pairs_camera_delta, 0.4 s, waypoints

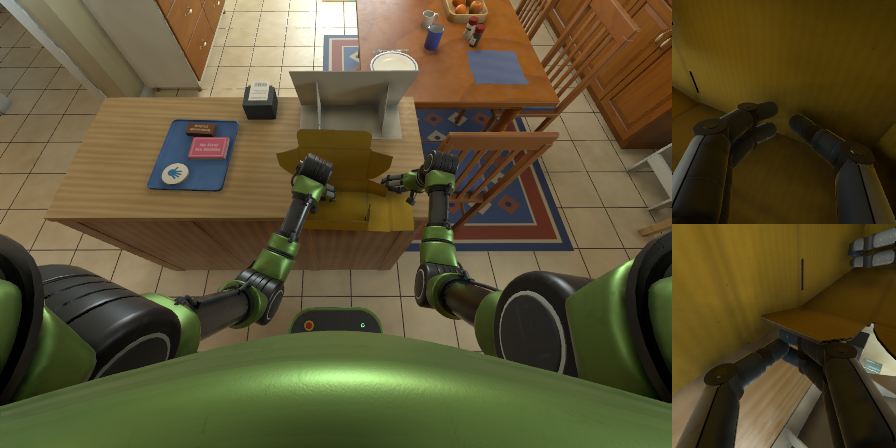R 174 -133 926, -74 4 67, -64 -34 -69, 0, tips 0 -4 143, 12 4 147, -12 3 147. L -34 -93 910, 38 17 91, -92 12 36, 10, tips 0 13 145, 12 -14 147, -12 -14 146. Base. Head 0 66. Camera 1636, 0 -41 -91

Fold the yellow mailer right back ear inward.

R: position x=-40 y=+52 z=-24 rotation rx=+0.0 ry=-0.2 rz=+0.0 thumb thumb_x=+0 thumb_y=+1 thumb_z=-1 index index_x=+0 index_y=-2 index_z=-2 middle middle_x=+0 middle_y=-2 middle_z=-1 | L: position x=-5 y=+6 z=+11 rotation rx=+0.0 ry=-0.7 rz=+0.2 grip=+34 thumb thumb_x=+0 thumb_y=+34 thumb_z=+5 index index_x=+0 index_y=+0 index_z=+1 middle middle_x=+0 middle_y=+0 middle_z=+1 | base forward=+0 left=+0 turn_left=+0.0 | head pan=-0.6 tilt=-0.6
